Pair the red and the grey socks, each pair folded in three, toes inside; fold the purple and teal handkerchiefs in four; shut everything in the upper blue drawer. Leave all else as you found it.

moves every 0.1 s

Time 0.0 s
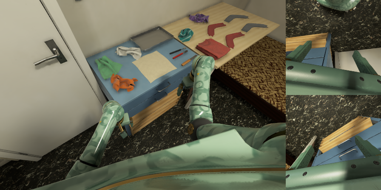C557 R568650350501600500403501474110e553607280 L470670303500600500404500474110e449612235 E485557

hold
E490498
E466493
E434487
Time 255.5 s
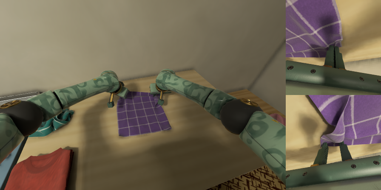C541 R524624388494586551401500489030e566565299 L472622383511585552409488539002e423565298 E500542

hold
R502502500
hold
hold
hold
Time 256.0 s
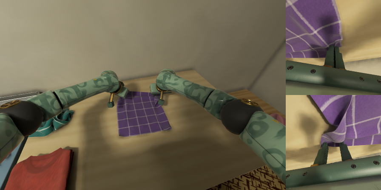C541 R524624388495586551401500489029e566565300 L472622383511585552409488539002e423565298 E500542

R501497498
R502492497
R502488497
R500488497500499500500 L500499499
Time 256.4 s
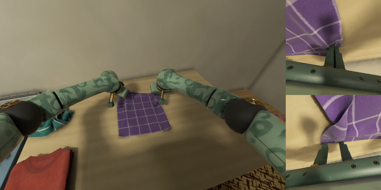C541 R525621387495586551401500489030e568564299 L472622383511585552409488539002e423564298 E500542

R501491498500495500500
R502494498500490500500e511496500
R502496498499488500500e510496500
R502496498499488500500
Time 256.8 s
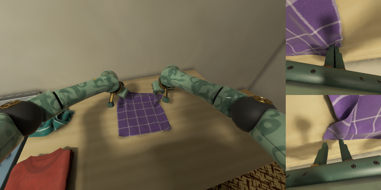C541 R526618386489586550403501477030e572562299 L472623383511585552409488539002e422565298 E500542

R502495498499488501500
R503495498499489501500
R501497498500493500500
R500499499
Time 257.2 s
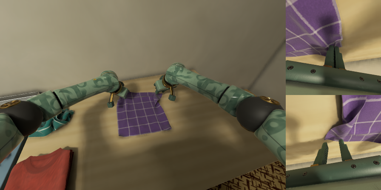C541 R526616385481586547407500462030e575562299 L472622383511585552409488539002e422564298 E500542

hold
hold
L500501499
L500503499
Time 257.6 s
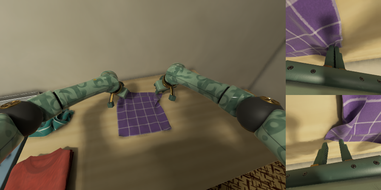C541 R526617385481586547407500462030e575562299 L472623383511585552409488539002e422565298 E500542

L500504500
L500503500500500500510
L499503500500500500506
L498503500
